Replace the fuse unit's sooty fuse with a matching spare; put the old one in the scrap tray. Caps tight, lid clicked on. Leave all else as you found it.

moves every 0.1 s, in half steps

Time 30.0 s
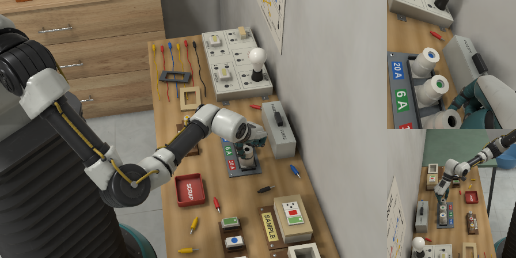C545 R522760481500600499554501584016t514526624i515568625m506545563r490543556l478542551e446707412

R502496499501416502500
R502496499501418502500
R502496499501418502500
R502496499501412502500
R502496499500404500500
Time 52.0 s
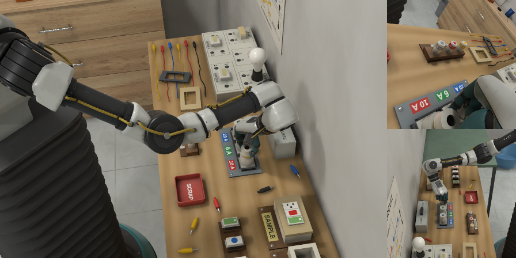C545 R523758481501600501433500574016t517525624i515568626m506545562r490543556l478541551e466697444

R496496498498498501500
hold
hold
R497496500498508501500t498515496i502482495
R499496498498518501500t499506499i501493499
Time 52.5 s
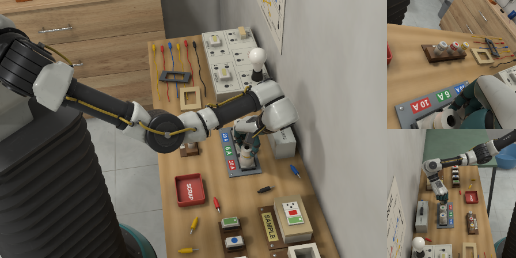C545 R523758481500600500433500574017t516525624i515568626m506545562r490543556l478541551e466697444

R500496497498550501500t500499500i500501500
R500496497498580501500t501497500i501503500
R498496497500596500500t500495500i500504500
R496496498500598500500t500493500i500506499m500499504r500499504l500500502
R494496499501596502500t499496500i500506499m500499506l500499503
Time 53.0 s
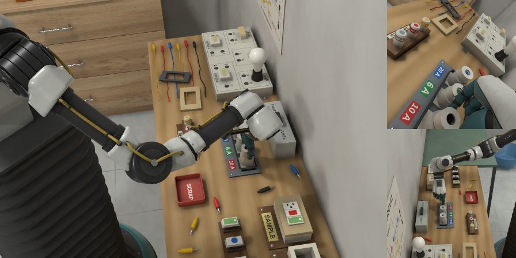C545 R523758481501600499482501598023t516521624i515573626m506545563r490543556l478541551e458701421

R494496502503590500500i500503500m500500507r500498507l501498506
R497496502503584500500i500499500m500500506r500500504
R497496502502584499500m500500505r500501503l500500503
R498498501500586500500m500500504r500500502l500500502
R498498501500588500500m500500502l500500502
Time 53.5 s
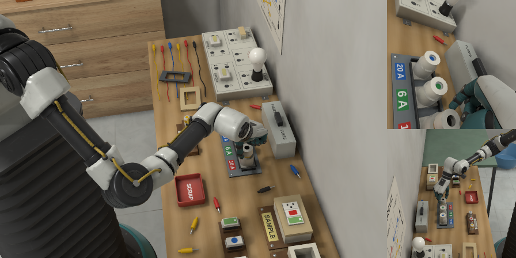C545 R522757481500600500561500579027t516518624i515576625m506544573r490542564l478540558e446706411

R500500500500594500500
R500500500500600500500r500499501
R500498503500608500500
R500498503497614500500r500499501
R498500501497618500500
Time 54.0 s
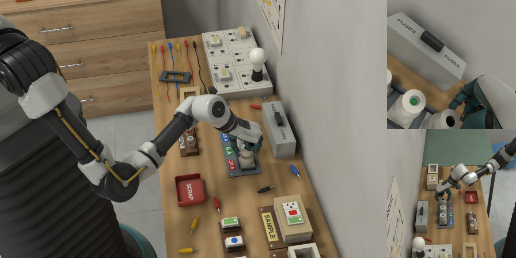C545 R523757481500600501600500502027t516518624i515576625m506544574r490540565l478539559e435720430

R498500501498618501500
R498500501498616501500
R498498501497616502500
R498498501497616502500
R498496501498616501500
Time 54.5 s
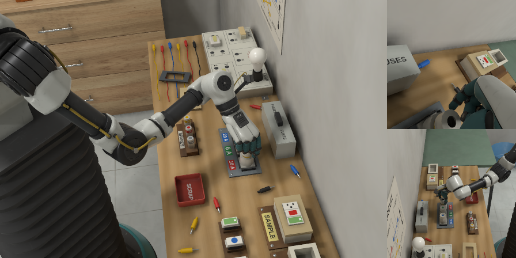C545 R523758481500600501553501416027t516518624i515576625m506544574r490540566l478539559e441718459

R496496501498608501500
R494494499498596501500
R494494499497560502500
R496494498498524501500
hold
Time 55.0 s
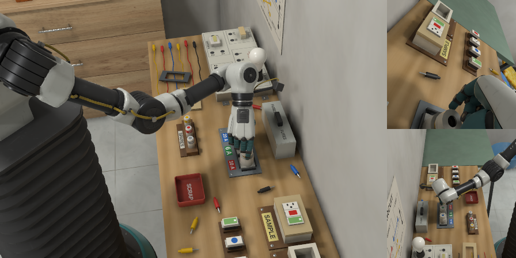C545 R523758481500600500490500400027t516518624i515576625m506544574r490540566l478539559e452706472

hold
hold
Rt500505500i500495500
hold
Ri500495500
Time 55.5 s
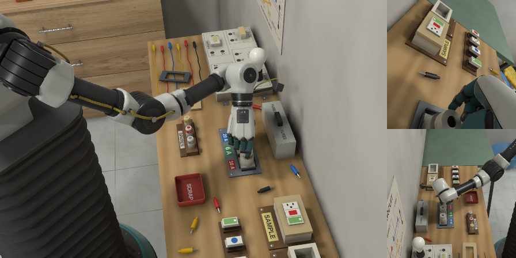C545 R523758481500600500491500400022t516521624i515572625m506544574r490540566l478539559e452706472

Rt499504500i499495500
Rt499504500i499495500
Rt499500500i500499500
Rt500506498i501493498m500500499r500500499
Rt501513497i502487497m500500497r500500497l500500497
Rt501517495i502483495l501500497
Rt501516496m500500497r500500497
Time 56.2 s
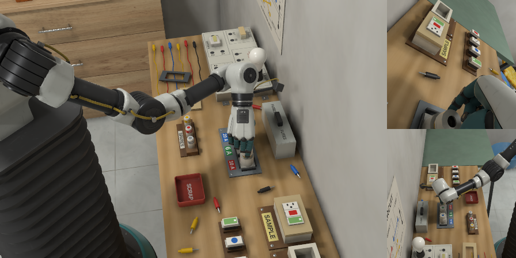C545 R523758481500600500491500400017t515524624i515568625m506544571r490540563l479540557e452706472

R497494500500488500500t501517496i502483495m500500497r500500497l501501498
R497494500500460500500t502517496m500500497l500500498
R496494501500430500500m500500497r500500497l500500498
R496494501500408500500m500500497l500500498
R497494500502398499500t500517496m500500497r500501497l500501498
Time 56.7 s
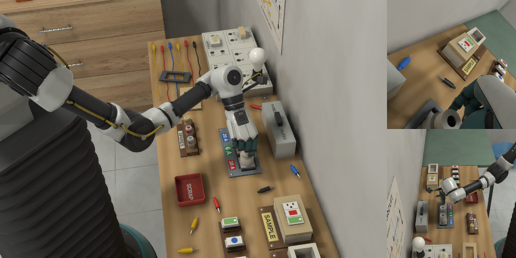C545 R523758481499600500542500409016t517525624i515568625m506544566r490540559l479540553e444715464

R497494500502394499500
R497496500499392498500m500501498l500501498
R497496500499392498500t499516496m500501498r500501499
R497494500502392499500
R499494498503392500500
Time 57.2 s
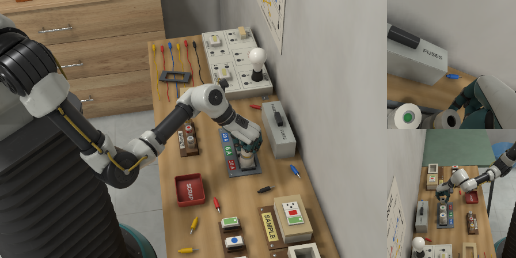C545 R523757481500600500598500482017t517525624i515568625m506545563r490541557l478541551e435722440

R497496500502394499500t498516496r499501499
R497496500500392500500
R497494500501394502500
R499496498501402502500
R499496498503410500500
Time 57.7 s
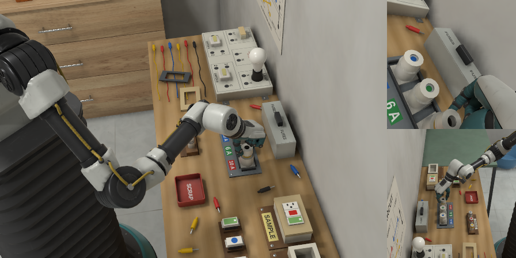C545 R522757481500600499579501561017t516525624i515568625m506545563r490542556l478541551e442711414

R499494498503414500500
R499496498501416502500
R502496499500416503500
R502496499500416503500
R502496499501414502500
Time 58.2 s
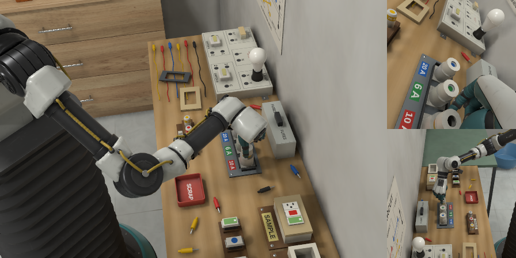C545 R522757481501600499508501600017t516525624i515569625m506545563r490542556l478541551e454702415

R502496499501408502500
R502496499501404502500
R500494500500406503500
R500494500500418503500t497515496i503482495r500501499l500501500
R496492501500446503500
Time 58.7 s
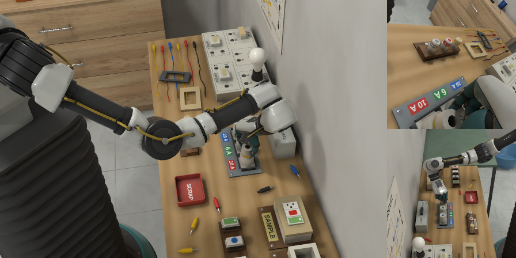C545 R523757481500600501436500577017t516525624i515569625m506545563r490543556l478542551e465698440

R496490501498478501500
hold
hold
hold
hold
Rt502516496
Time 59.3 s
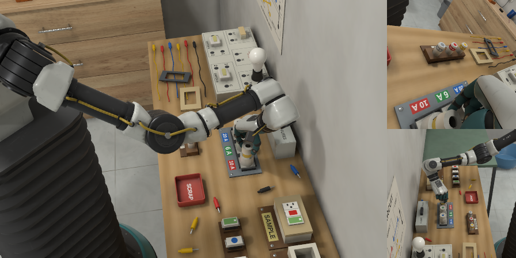C545 R523756481500600500433500574017t513525624i515568625m506545563r490543556l478542551e467697444

hold
R496494498
hold
R493494498
hold
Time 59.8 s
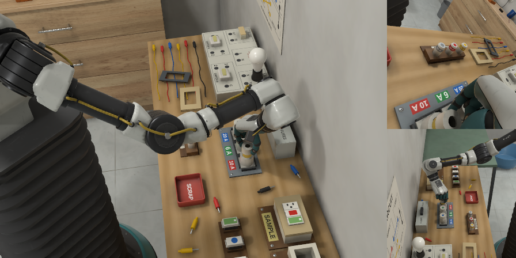C545 R523756481500600500433500574017t514525624i515568625m506545563r490543556l478542551e466697444

hold
hold
R497478500
R497460500
R495452491500504500500
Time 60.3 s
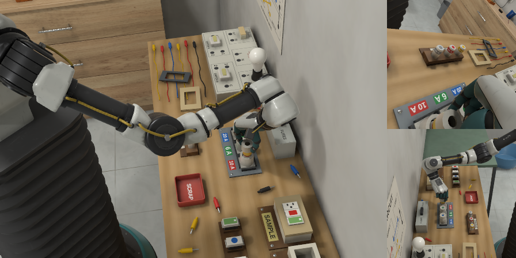C545 R523753481500600500433500574017t514525624i515568625m506545563r490543556l478542551e466697442

R491454479500512500500
R483466452500526500500
R474480431500540500500
R471492424501546502500
R473500430503544500500
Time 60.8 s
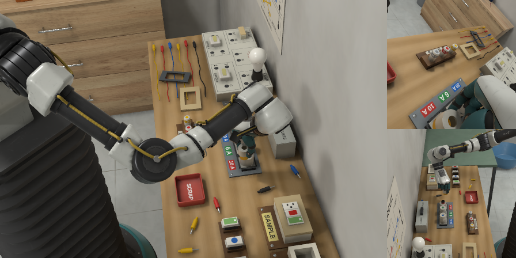C545 R519746469500600499453501588017t514525624i515568625m506545563r490543556l478542551e462691413

R476516437503540500500t503516496
R481544449500534500500
R487568464500526500500
R492574481500514500500
R495566491500506500500
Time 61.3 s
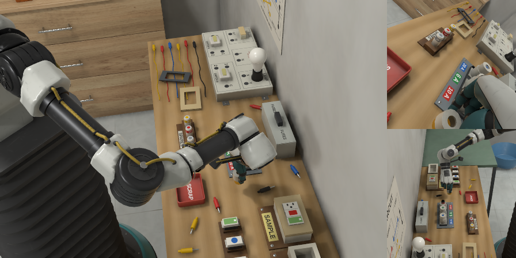C545 R515757457500600500477500597017t516525624i515568625m506545563r490543556l478542551e457684398

R497550500
R498532501
R498512501
hold
hold
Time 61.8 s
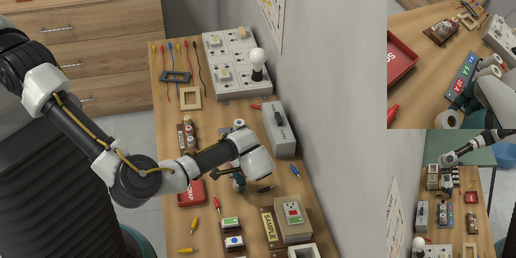C545 R514767457500600500478500598017t516525624i515568625m506545563r490543556l478542551e455691402

hold
hold
hold
R500498503
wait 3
Rt500511498i502489498
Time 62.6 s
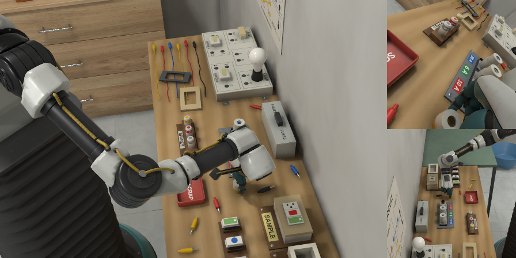C545 R515767457500600500478500598017t516525624i515568625m506545563r490543556l478542551e455691402

Rt500503500i500497500
Rt500498500i500501500
Rt500497500i500503500
Rt500494500i500506500m500500501r500500501l500500501
Rt500494500i500508500m500499505r500498504l501498503
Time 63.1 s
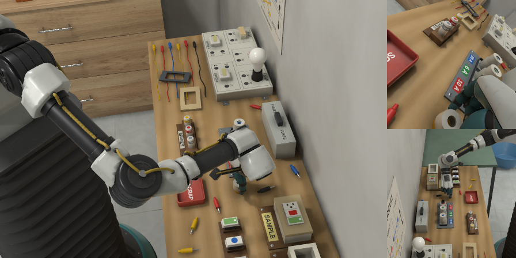C545 R515767457500600500478500598025t516519625i515574626m506545564r490543556l478542552e455691402

Ri500505500m500498507r500499503l501498505
R498496501t499498500m500499507r500498506l500499503
Rm500500506l501498503
Rr500500504l501498503
R498492501r500500502l501499503
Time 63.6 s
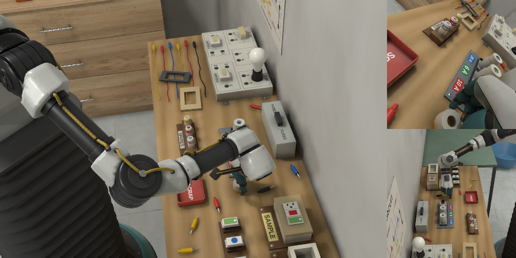C545 R515767457500600500478500598029t515516625i515577626m506543573r490540563l479539557e455691402

R498476501m500500501r500500502
R498458501r500500502l500500501
R498444501500500497500l500500501
R500442510502500493500r500500501
R505446529504500479500
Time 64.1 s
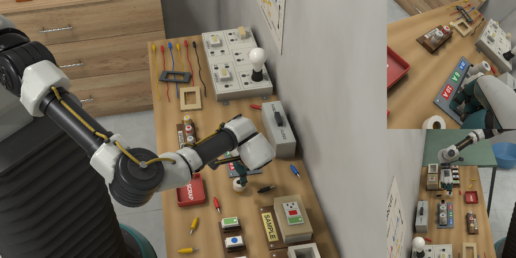C545 R515756458504600501478500598029t515516625i515577626m506543574r490540566l479539559e458681397

R508456552507502467500
R510476568508502455500
R512492577512502450500
R511502573511502453500
R512502564510502457500
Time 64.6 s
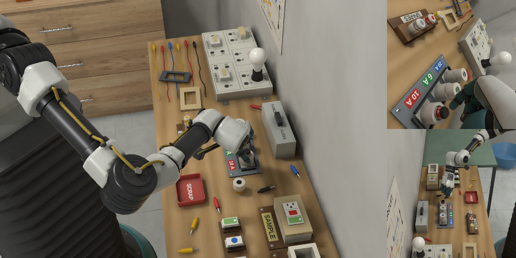C545 R520752475541591508480500598029t515516625i515577626m506543574r490540566l479539559e454683394

R510500548507502467500
R506500533506502478500
R502500519503500488500
hold
R498498501
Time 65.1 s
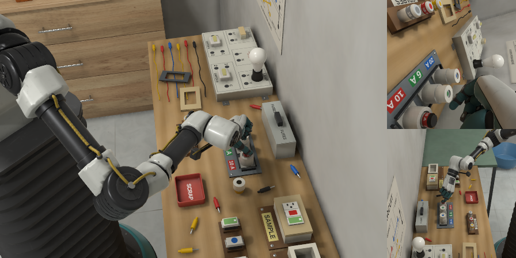C545 R522752481553584511481500598029t515516625i515577626m506543574r490540566l479539559e447695398

hold
hold
R498516501t500505500i500495500
R497534502
R497540502t500505500i500494500
R497528502t500502500i500498500
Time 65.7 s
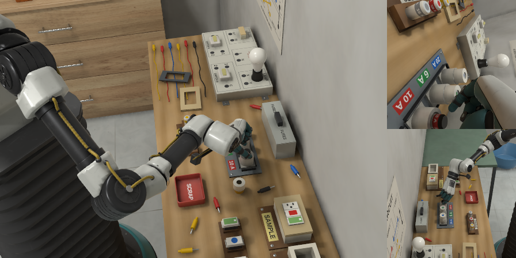C545 R522758481553584511481500598022t515521625i515572626m506543574r490540566l479539559e445700400

R498516501t501507499i501492499m500500499r500500499l500501499
Rt500503499i500496499m500501500r500499500l500501500
Rt501508498i501491498m500500498r500500498l501500499
Rt499499500i499503500m500500501r500500501l501500501
Ri499504501
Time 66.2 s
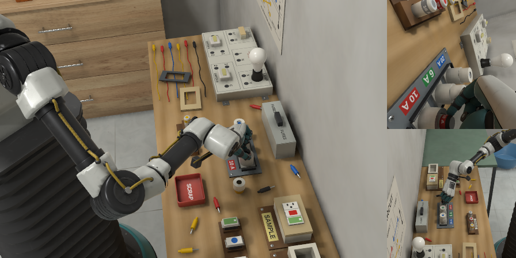C545 R522760481553584511481500598012t516528623i516565624m507543573r490540565l479539559e444702402

Rt499501501i499499501r500500501l500500501
Ri500497501
Rt500504500i500495500
Rt500504500i500494500
Rt500504500i500494500
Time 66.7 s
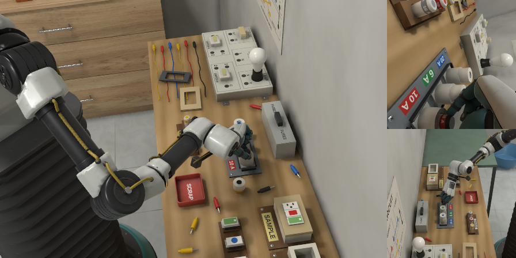C545 R522760481553584511481500598010t515529624i515564626m507543574r490540566l479539560e444702402

Rt501500500i500498499
Rt501506498i501492497m500500499r500500499l500500499
Rt501513496i502487495m500500497r500500497l500500497
Rt501518495i502484495l501500497
Rt501517495m500500497r500500497
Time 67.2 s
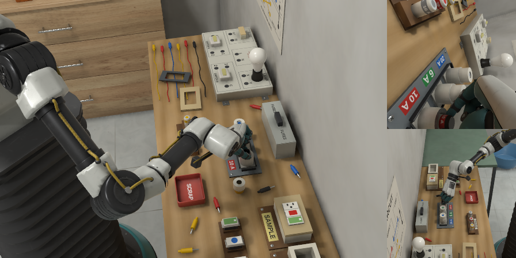C545 R522760481553584511481500598008t515530624i515561625m507544572r490540564l479539557e444702402

R497488502i503484495m500500497r500500497l501501498
R497472502m500500497r500500497l501500498
R498458501i503484494m500500497r500500497l500500498
R500450500m500500497r500500497l500500498
R497446500498506501500
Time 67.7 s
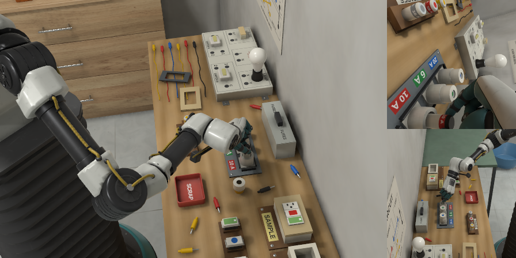C545 R522753481553584511481500598007t515530624i516561625m507544567r490540560l479540554e447696398

R492442499498514501500m500500497r500501498l500501498
R482450496500524500500
R475464494500538500500
R467480490500550500500t502516495m500501498r499501499l500501499
R459490486500560500500
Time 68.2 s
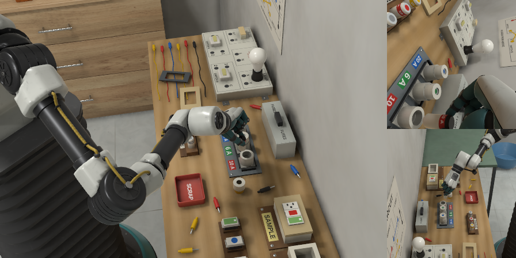C545 R517743479553584496507500600008t515530624i516561625m507544564r490541557l478541552e445691392

R447496478500562500500
R431498467499560498500r500501499
R417498458499554498500
R406498451499542498500
R407500449500532500500
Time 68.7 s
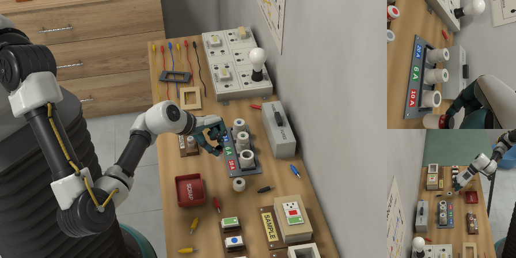C545 R499743469546584472552499585008t515530624i516561625m507545563r490542556l478542551e425705392

R408508450498526501500
R418520457498522501500
R438536470497516500500
R461546482497510500500
R482544494
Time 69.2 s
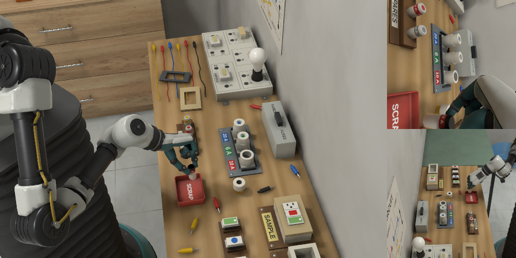C545 R481749458541584464566499575008t515530624i516561625m507545563r490542556l478542551e400709392

R494532499
R500516503
R500504503
hold
hold
hold
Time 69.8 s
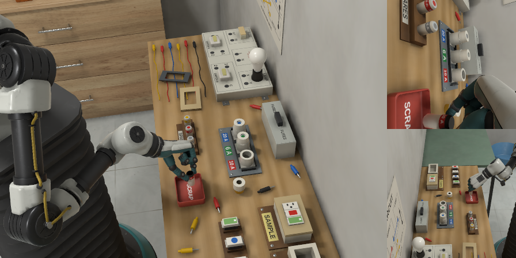C545 R480754457541584464566500575008t515530624i516561625m507545563r490542556l478542551e397711394

hold
hold
R501498504
Rt503517495r500501499
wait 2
R498518504
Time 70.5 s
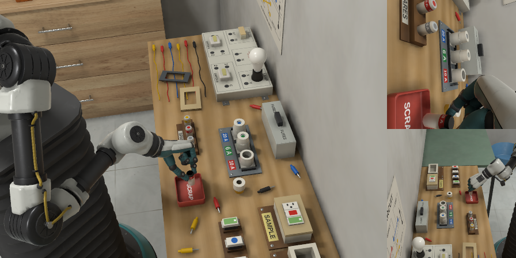C545 R480754458541584464566500575008t516530624i516561625m507545563r490543556l478542551e397711394

R498536504
R500540503
R501532504
R501518504
hold
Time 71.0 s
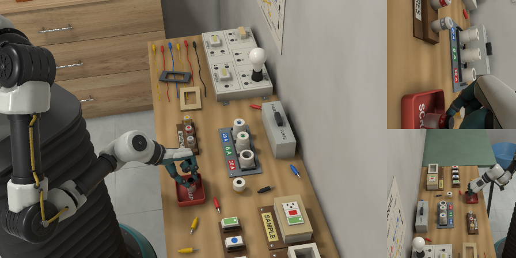C545 R480762458541584464566500575008t516530624i516561625m507545563r490543556l478542551e393714398

hold
Rt501513496i501488496
Rt500504499i500496499
Rt500499500i500501500
Rt500497500i500503500
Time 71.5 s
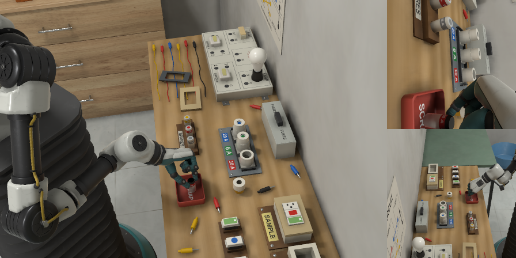C545 R480762458541584464566500575010t516529624i515563626m507545563r490543556l478542551e393713398

Rt500495500i500504500
Rt500493500i500507500m500498503r500500503l500499502
Rt500496500m500499507r500499504l501498505
Rm500498507r500498507l500499504
R500496503m499500506r500499504
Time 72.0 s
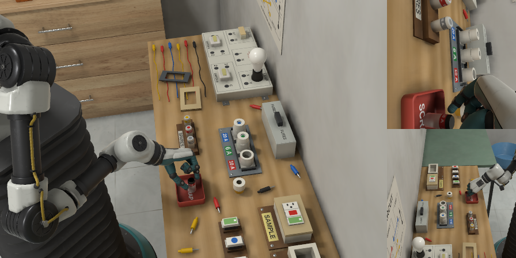C545 R480762458541584464566500575019t515523624i515570625m507543570r490541562l478540556e393713398

R500480503m499501505r500501503l500500502
R498462504m500500502r500500502
R498452514500492500500m500501502r500500502
R498456530500480500500m500500501l500500502
R497468558500456500500r500500502
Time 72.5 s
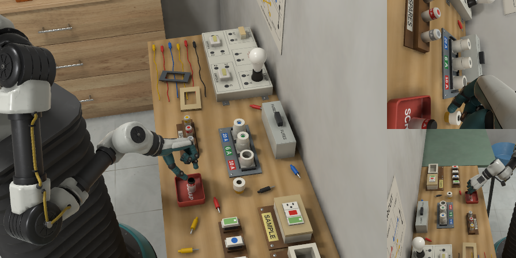C545 R480753462544584468559500581019t515523624i516571626m506543574r490541565l478540558e396712395

R495482585500436503500r500499501
R495490601501422502500r500499501
R494494603500416500500l501499501
R495498598502416499500
R498498588503416500500
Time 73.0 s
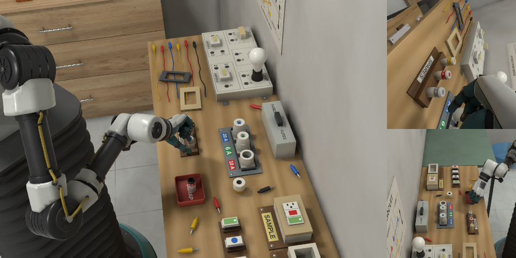C545 R479752487555584504493500600019t515523624i516571626m506543574r490540566l479539560e406714399

R498500578501414502500
R500500568501416502500
R501500563501416502500
R503498556503418500500
R504498550503426500500
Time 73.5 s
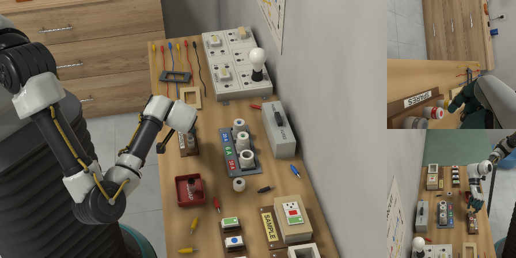C545 R479752504539583540428500570019t515523624i516571626m506543574r490540566l479539560e431712405

R503500543501438502500
R500506536501452502500
R498510524501468502500
R499508511500484500500
hold
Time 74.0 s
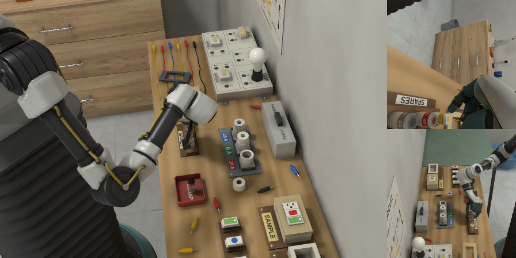C545 R479754511524583550410500544019t515523624i516571626m506543574r490540566l479539560e437716420

hold
hold
hold
hold
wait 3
R497516500
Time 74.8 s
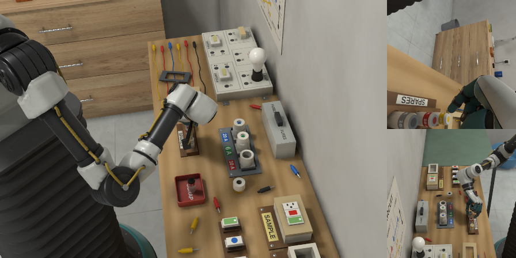C545 R479754511525583550410500544019t515523624i516571626m506543574r490540566l479539560e437716420

R496534501
R497538502
R498528501
R498516501
hold
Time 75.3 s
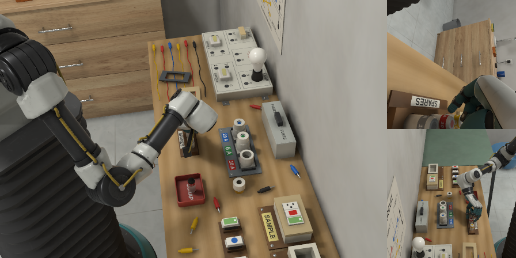C545 R478762511524583550410500544019t515523624i516571626m506543574r490540566l479539560e434718422

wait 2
Rt500505500i500495500
hold
Ri499495500
Rt500504500i500495500
Ri500494500
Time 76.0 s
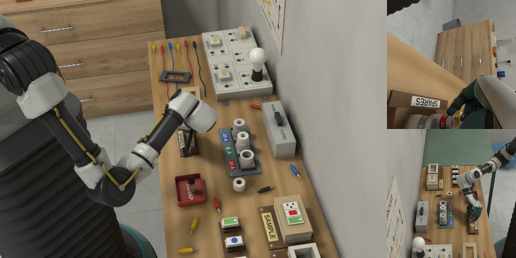C545 R478762511525583550410500544011t516528624i515565626m506543574r490540566l479539560e434718423

Rt499504500i500494500
Rt499502500i500496499
Rt500509498i501491497m500500498r500500498l500500498
Rt502515495i503485494m500500497r500500497
Rt502518494i503484494m500500497r500500497l501500497
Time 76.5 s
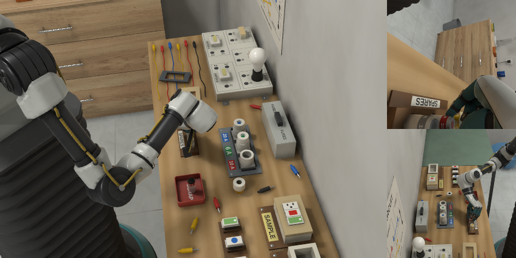C545 R478762511525583550410500544008t515529624i516561625m506543572r490540564l479539558e434718423

R498488501t502519494i503483494m500500497r500500497
R498470501m500500497r500500497l501501497
R500452500m500500497r500500497
R502438499500502500500m500500497r500500497l500500498
R517432489500508500500m500500497r500500497l500500498
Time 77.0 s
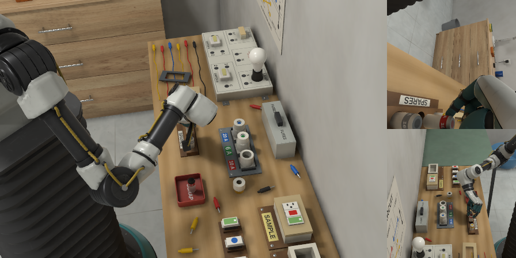C545 R478756511525583550410500544007t515530624i516561625m506544568r490540560l479540555e438716419

R539434475500518500500
R562448456500528500500m500500497r500501498l500501498
R579470446501536502500
R589490438500540500500
R590498437500542500500t503518494m500501498r499501499l500501499
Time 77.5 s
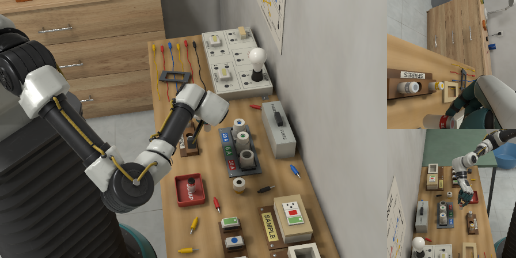C545 R496744499536583542425500566007t515530624i516561625m506544564r491541557l479540552e450696402

R590498437500542500500
R590498440500542500500
R584504445500538497500i502483494r500502499
R570514453500532497500
R548522467499522498500
